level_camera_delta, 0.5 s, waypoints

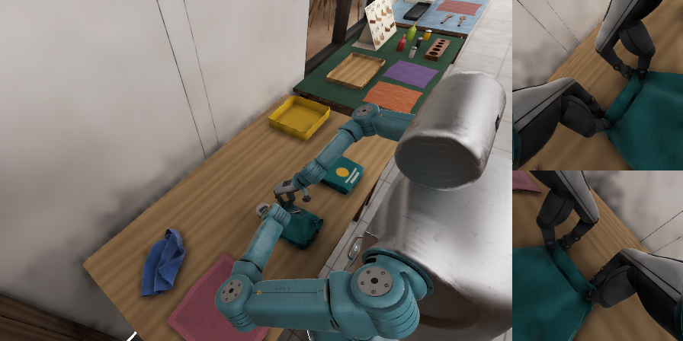R 51 899 604, 1 99 -10, -93 5 36, 3, tips 16 29 124, 21 47 124, 6 46 125. L -13 899 521, 10 100 1, 56 -5 -83, 4, tips 15 -28 124, 21 -46 124, 4 -46 125. Base. Camera 1719, -5 75 66, 100 7 0

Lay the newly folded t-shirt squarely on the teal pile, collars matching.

R505475498501500501497t503531489i497481490m499491495 L503477495501500501496t503468488i497518491m501509495
